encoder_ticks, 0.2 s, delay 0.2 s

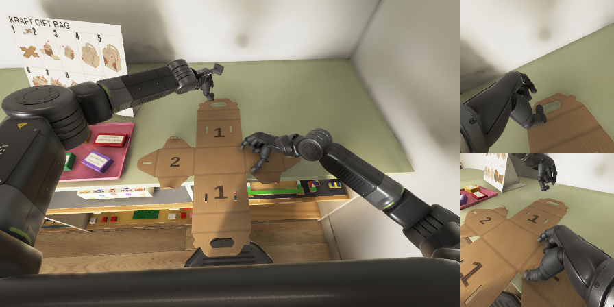R joints 23 42 -44 106 62 -44 29, 411 -77 815, -20 57 -79, 94 34 0, 52, tips 16 1 124, 15 92 125, 6 44 75, -10 41 66, -22 39 59. L joints 78 18 -97 62 49 -35 72, 669 39 867, 12 -31 -94, -99 0 -13, 17, tips 17 -24 107, 17 -70 108, 6 -44 74, -10 -40 66, -22 -39 60. Torso joints 314. Base. Head -2 57. Camera 73 -3 1390, 52 -2 -85, -4 -100 0
2315,2525,1545,3255,2755,1553,2378,52,16,1,124,15,92,125,6,44,75,-10,41,66,-22,39,59,2936,2256,944,2756,2609,1649,2870,17,17,-24,107,17,-70,108,6,-44,74,-10,-40,66,-22,-39,60,314,0,0,2048,2022,2695

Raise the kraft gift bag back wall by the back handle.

2307,2522,1541,3247,2747,1558,2373,37,9,7,124,13,87,126,6,44,75,-10,40,65,-21,39,59,2881,2093,992,2400,2913,1682,2503,17,16,-24,107,17,-71,108,6,-44,75,-10,-39,65,-21,-39,60,314,0,0,2048,2022,2695
